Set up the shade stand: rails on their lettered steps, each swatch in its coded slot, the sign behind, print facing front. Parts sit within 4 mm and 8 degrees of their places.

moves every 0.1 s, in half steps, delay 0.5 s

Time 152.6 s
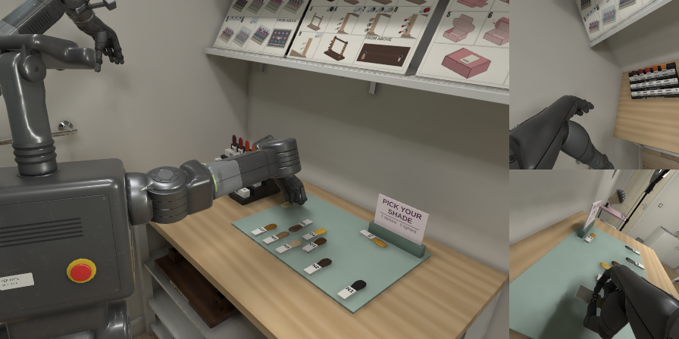C523 R539650531516598509562497421010t518529607i518564608m507545562r490543556l478542551e518585471 L393536525501600508479508403096t515512623i521394624m504394625r487393622l472396602e345536450

R479460519472440509500
R476466522472440506500
R473470522472440503500
R471474522472438500500e483482517
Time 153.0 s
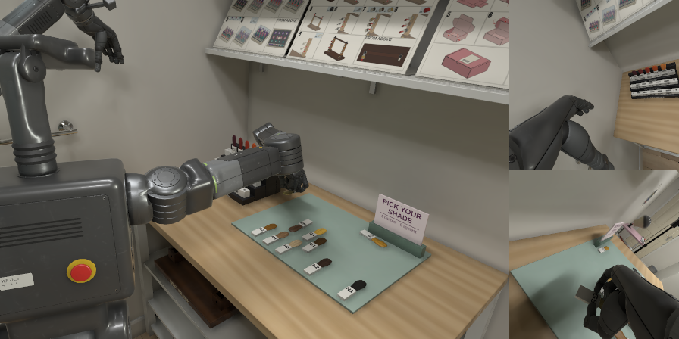C523 R536640533502600498586497449010t518529607i518564608m507545562r490543556l478542551e519581469 L393535525501600508479508403096t515512623i521394624m504394625r487393622l472396602e345536450

R469478523472440498500e482482519
R468484524473442493500e482486519
R465488525473440490500e483490517
R464488523474440489500e487492513
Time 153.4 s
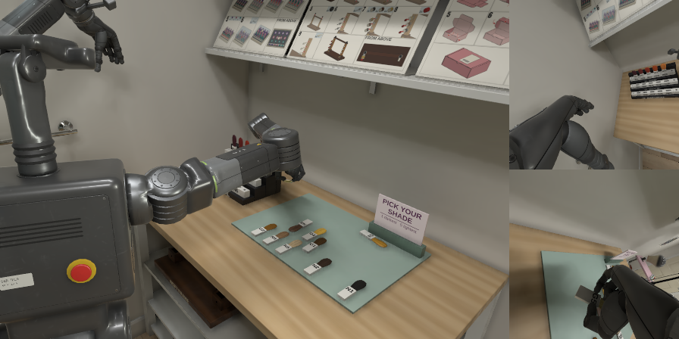C523 R532633537500598479599498488010t518529607i518564608m507545562r490543556l478542551e517579471 L393535525501600508479508403096t515512623i521394624m504394625r487393622l472396602e345536450

R462492522476440485500e489490509
R464496520479440482500e492494509
R464496520480440480500e500506503
R464498520481440479500
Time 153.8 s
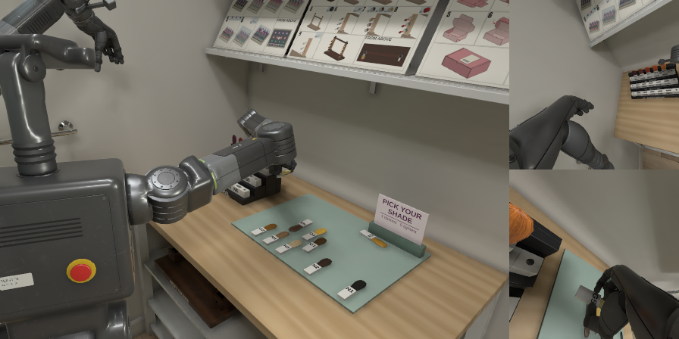C523 R527629541514592463595498530010t518529607i518564608m507545562r490543556l478542551e514576474 L393536525501600508479508403096t515512623i521394624m504394625r487393622l472396602e345536450

R462500519483442478500
R462500519487440476500e510516496
R462500519488440475500e515518490
R463502517491440472500e515526484
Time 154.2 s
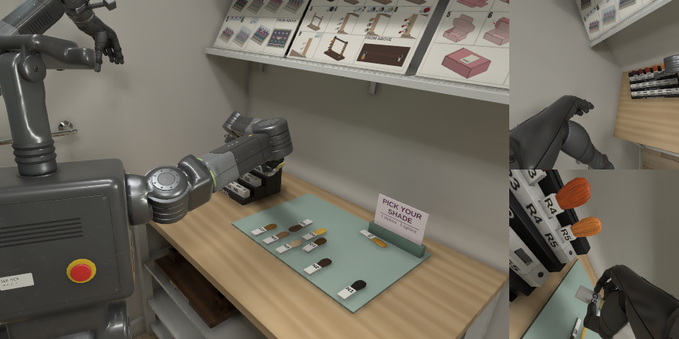C523 R521628546540582458575498566010t518529607i518564608m507545562r490543556l478542551e512574477 L393536525501600508479508403096t515512623i521394624m504394625r487393622l472396602e345536450

R463500517495442473500
R463502515500440472500
R463500517501440470500
R462502519504440470500e525526469
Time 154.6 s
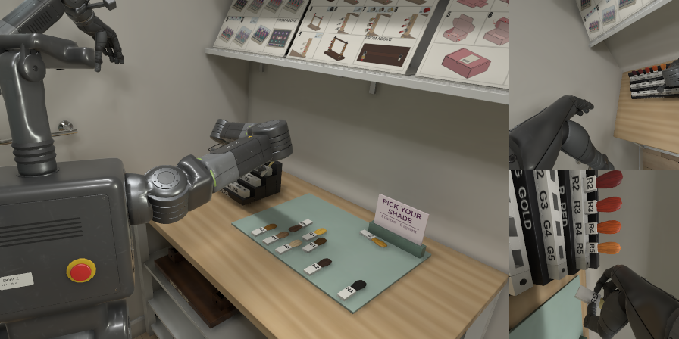C523 R515627551566569471541498591010t518529607i518564608m507545562r490543556l478542551e512576476 L393535525501600508479508403096t515512623i521394624m504394625r487393622l472396602e345535450

R464502520507440473500e526528467
R465502522510442476500e522518471
R468504524511446477500e518516473
R479508524511454480500e517522474
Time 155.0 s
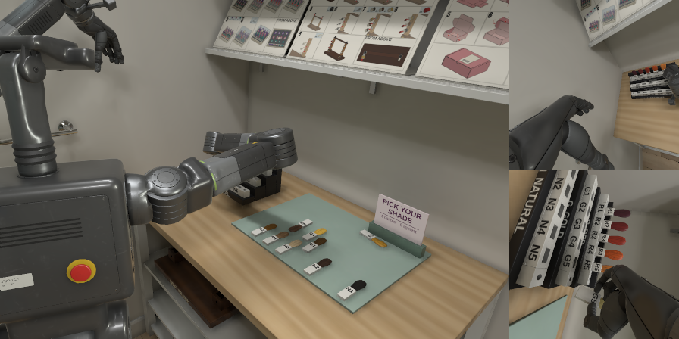C523 R508627556584554500501498600010t518529607i518564608m507545562r490543556l478542551e516580473 L393535525501600508479508403096t515512623i521394624m504394625r487393622l472396602e345536450

R497514523510462484500e515522476
R512516520506476491500e510512484
R517514514503488497500e504506493
R511508508501496499500e501502499
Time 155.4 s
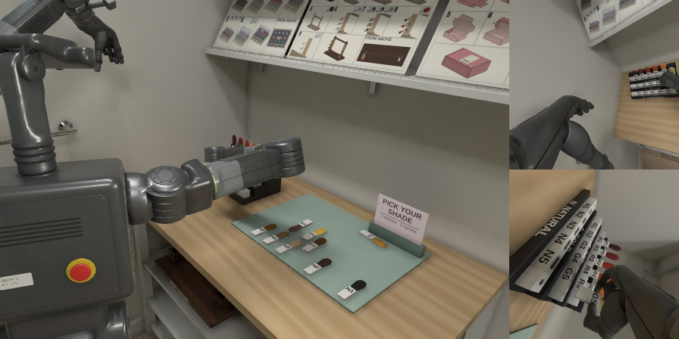C523 R501628562585536538460498592010t518529607i518564608m507545562r490543556l478542551e520584468 L393535525501600508479508403096t515512623i521394624m504394625r487393622l472396602e345535450

R504502501e500502500
Re500502500
hold
hold
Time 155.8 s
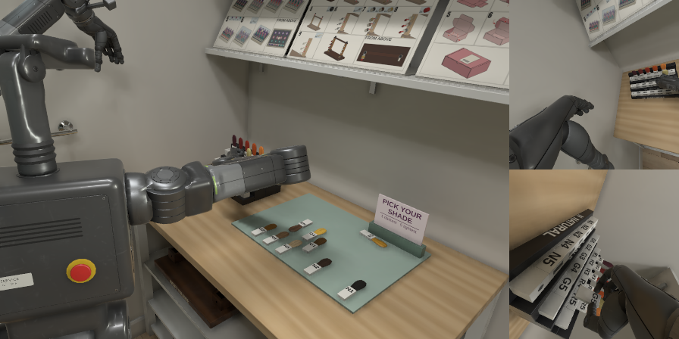C523 R499630568576524561438499578010t518529607i518564608m507545562r490543556l478542551e523587463 L393535525501600508479508403096t515512623i521394624m504394625r487393622l472396602e345536450

R499498496501500501500
R499500496504500501500
R499502496504500501500
R497504497504500501500
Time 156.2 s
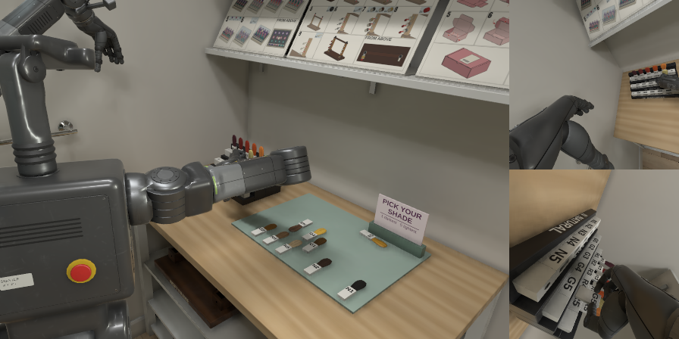C523 R500631569575523562436499577010t518529607i518564608m507545562r490543556l478542551e523587463 L393536525501600508479508403096t515512623i521394624m504394625r487393622l472396602e345536450

R497504497
R499506499
R500506497
R499506499
R497506497
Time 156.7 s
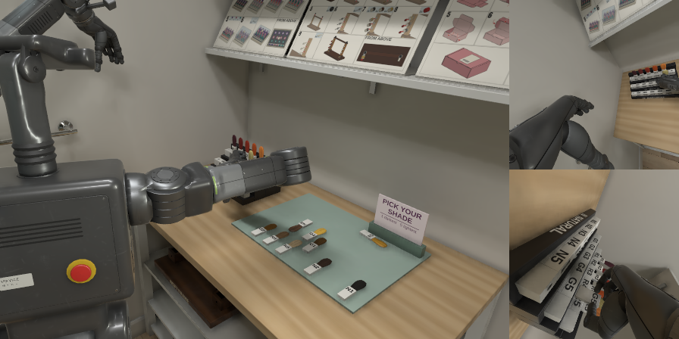C523 R500632569574522563436497577010t518529607i518564608m507545562r490543556l478542551e523588463 L393535525501600508479508403096t515512623i521394624m504394625r487393622l472396602e345536450

R497508497
R499508496
R500510497
R499508499
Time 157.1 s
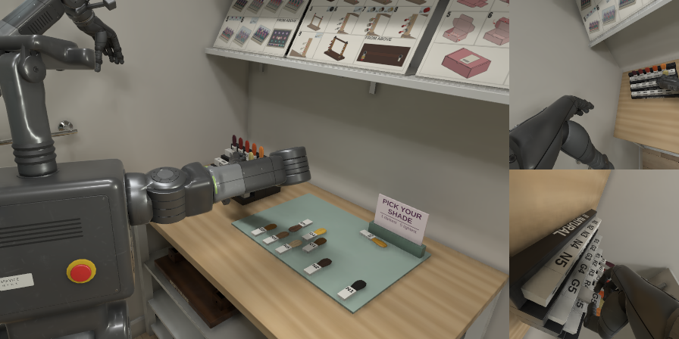C523 R500634569574522563436496577010t518529607i518564608m507545562r490543556l478542551e523588464 L393535525501600508479508403096t515512623i521394624m504394625r487393622l472396602e345536450

R499508499
R499504499t500503498i501496498
R499502496t501500500i500499500
Rt500499500i500501500
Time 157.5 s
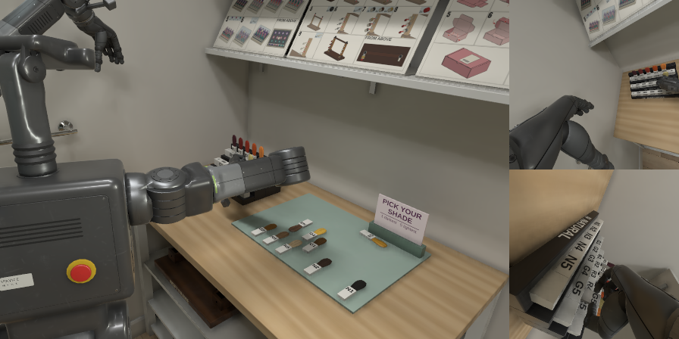C523 R500636569574522563436496577010t518529607i518564608m507545562r490543556l478542551e523588465 L393535525501600508479508403096t515512623i521394624m504394625r487393622l472396602e345536450

R497498494t500498500i500502500
Rt499497501i499503500
R497496497t499497500i499504500m500500501
R496496496t499497500m500499505r500499502l500500503
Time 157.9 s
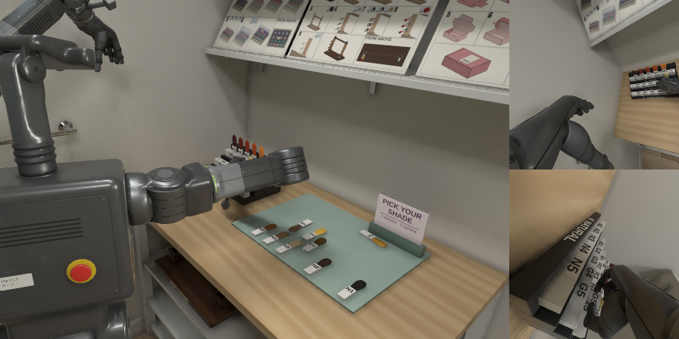C523 R500638569574522563436496577010t518529607i518564608m507545562r490543556l478542551e522589465 L393535525501600508479508403096t515512623i521394624m504394625r487393622l472396602e345536450

R493496493i500502499m500499506r500498506l501498505
R493496493m500500506r500498504l500499503
R494496494m500500506r500498506l501498505
Rm500500505r500499505
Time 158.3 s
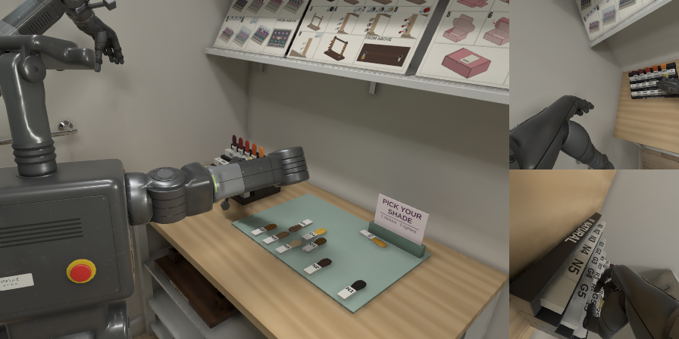C523 R500638569574522563436496577013t518527607i517566608m507545562r490543556l478542551e522589465 L393535525501600508479508403096t515512623i521394624m504394625r487393622l472396602e345536450

Rt500501499m500499504
Rr500500502l500500502
R496496496l500500501
R487492485r500500501
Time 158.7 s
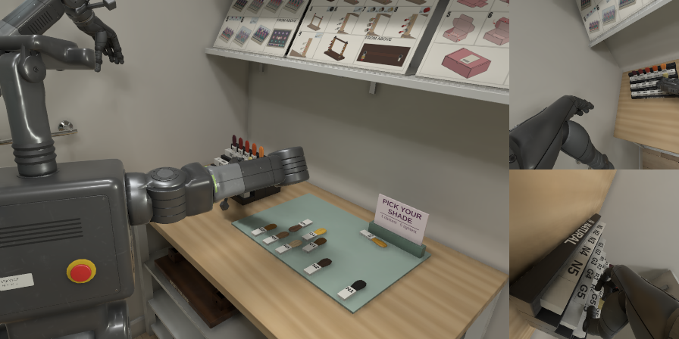C523 R499638568574522563436496577017t517524607i517569608m507544568r490541560l478540555e522589465 L393535525501600508479508403096t515512623i521394624m504394625r487393622l472396602e345536450

R481488468497500503500
R498490442489498511500
R522496420482498521500
R550502400474498533500
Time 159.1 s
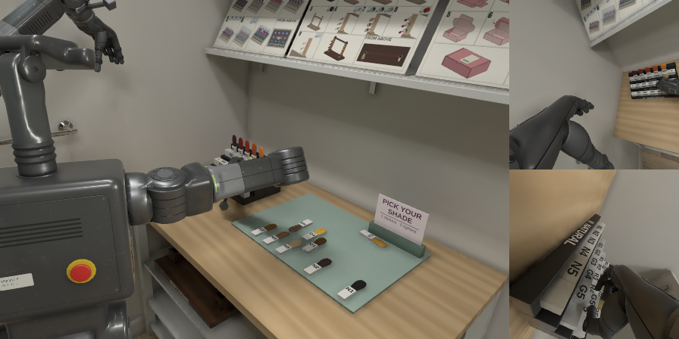C523 R499638568574522563436496577016t517525606i517569607m507543574r490540565l479539559e522589465 L393535525501600508479508403096t515512623i521394624m504394625r487393622l472396602e345536450

R562506393467498540500
R564506397464498543500
R557504407465496541500
R553502417467496540500
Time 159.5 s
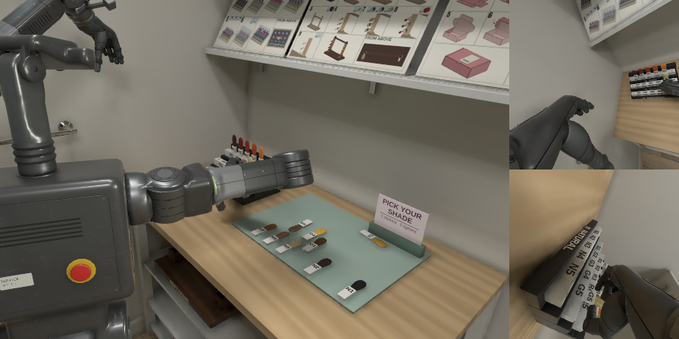C523 R497638560573529562436497576016t517525606i517569607m507543574r490540566l479539560e525589461 L393536525501600507479508403096t515512623i521394624m504394625r487393622l472396602e345536450

R547502429469498537500
R544502434471498536500
R546504436471500533500e497470452
R546502436471500533500e497500452
